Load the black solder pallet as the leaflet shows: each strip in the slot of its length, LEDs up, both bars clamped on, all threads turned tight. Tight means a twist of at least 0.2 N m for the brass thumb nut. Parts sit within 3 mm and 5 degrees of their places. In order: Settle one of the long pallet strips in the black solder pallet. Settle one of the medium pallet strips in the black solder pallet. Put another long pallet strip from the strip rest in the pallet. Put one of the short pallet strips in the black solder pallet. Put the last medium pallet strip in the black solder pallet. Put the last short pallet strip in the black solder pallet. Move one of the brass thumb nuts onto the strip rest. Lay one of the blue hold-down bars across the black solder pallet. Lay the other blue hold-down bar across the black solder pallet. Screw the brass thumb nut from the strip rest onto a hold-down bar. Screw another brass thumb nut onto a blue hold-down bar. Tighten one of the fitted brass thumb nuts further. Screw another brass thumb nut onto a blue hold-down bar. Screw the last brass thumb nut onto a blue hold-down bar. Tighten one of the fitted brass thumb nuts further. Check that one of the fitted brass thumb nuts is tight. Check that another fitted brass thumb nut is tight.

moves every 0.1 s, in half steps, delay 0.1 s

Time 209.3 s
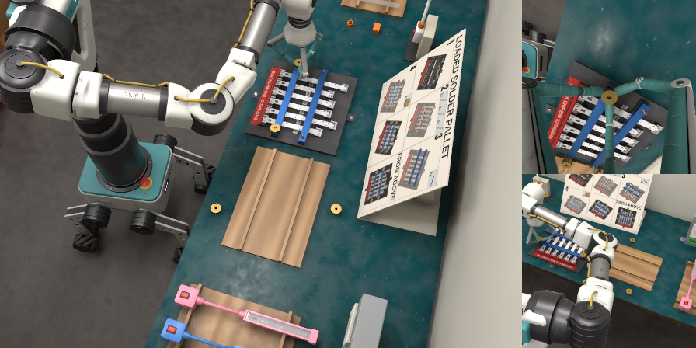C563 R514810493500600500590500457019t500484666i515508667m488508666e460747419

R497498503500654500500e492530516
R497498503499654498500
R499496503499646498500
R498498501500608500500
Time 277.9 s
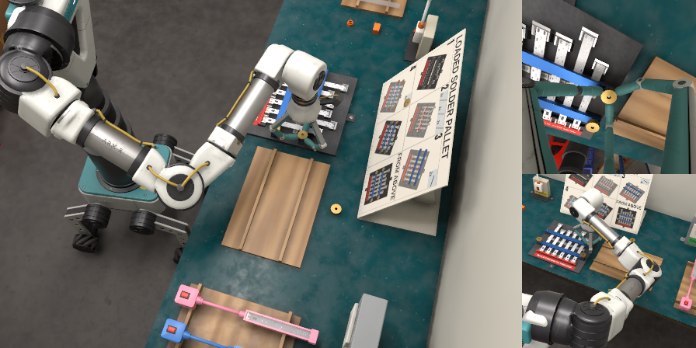C563 R514810434500600500461500408023t500482667i515509667m485509667e444758378

Rt500494500i507504500m492504500
Rt500496501i505502501m495502501
hold
hold
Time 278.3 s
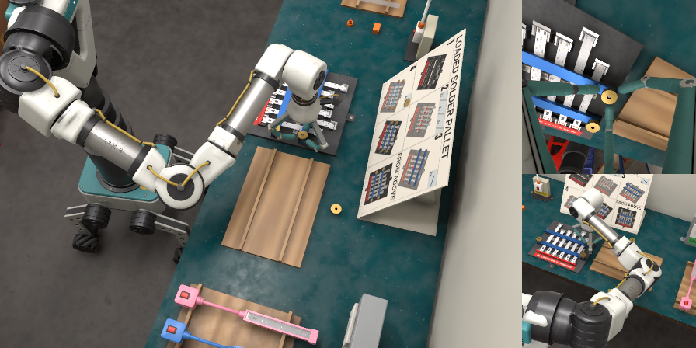C563 R514810434500600500461500408038t500476667i522513667m478513667e444758378

hold
R499494503
R499476503
R500458496500494500500
R513454460500462500500
R531464418500426500500e498436449
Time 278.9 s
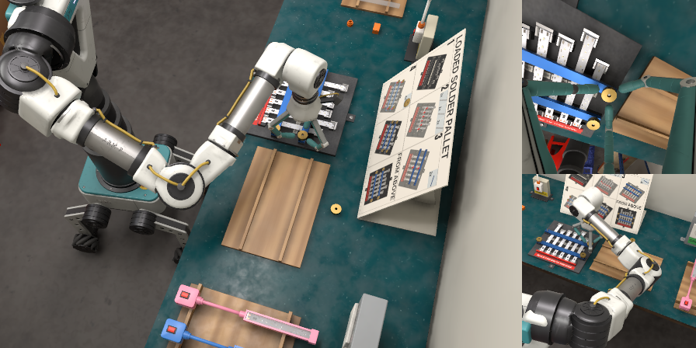C563 R515807434500600500462500408038t500475667i522513667m478513667e445757378

R545478379500394500500e492404425
R553488358500376500500e490388424
R556492349500368500500e488398436
R559494345500364500500e488424457
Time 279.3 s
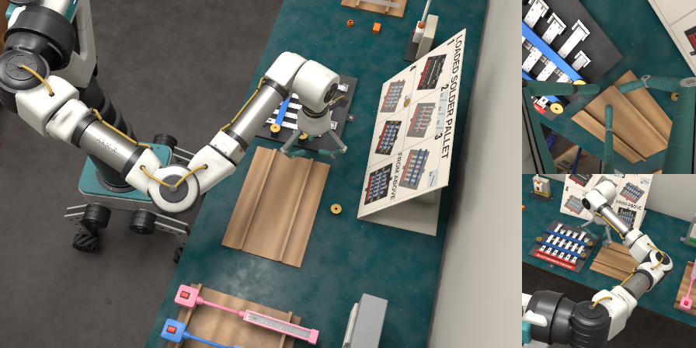C563 R521804419500600500509500400038t500475667i522513667m478513667e444745369

R556498349499366498500e494452474
R552504356499372498500e497472488
R541514387499398498500e502488499
R527526424499430498500
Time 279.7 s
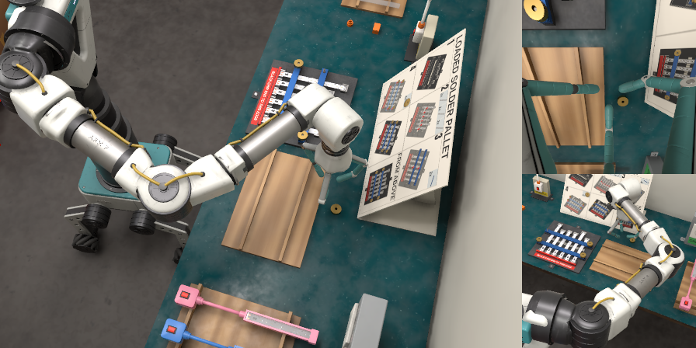C563 R530804394500600500573500432038t500475667i522513667m478513667e443735363

R513524460499460498500
hold
hold
R498500501
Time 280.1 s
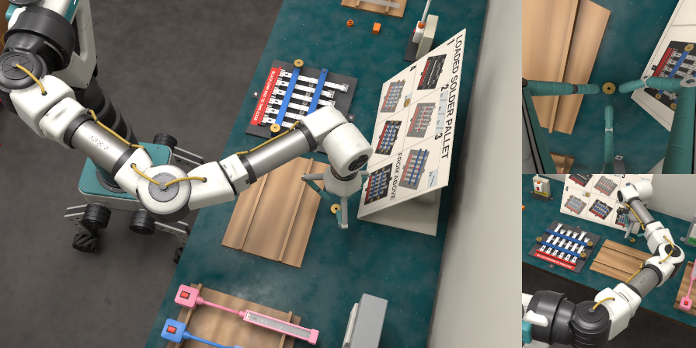C563 R534807384500600500590500457038t500475667i522513667m478513667e443735363

hold
hold
R499510503500496500500
R499522503500494500500
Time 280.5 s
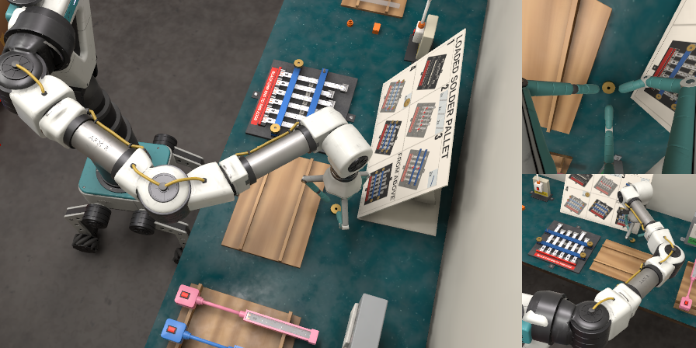C563 R534808384500600500591500458038t500475667i522513667m478513667e443735363

R497534503498492501500
R497538503498492501500
R497536503
R499530503
